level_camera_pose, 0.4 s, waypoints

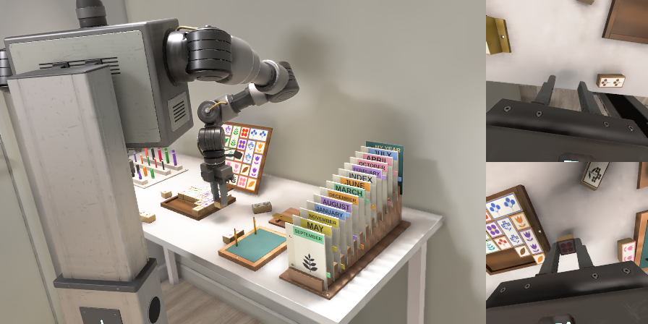R -137 584 1309, 0 100 0, 69 0 -72, 30. L -479 570 1432, 0 100 0, 64 0 -76, 44. Base. Camera 1452, -4 33 94, 99 11 0
R466646577500600500569500428030 L380643608500600500564500424044 B500500500

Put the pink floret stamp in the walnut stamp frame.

R444644588500600500571500430022
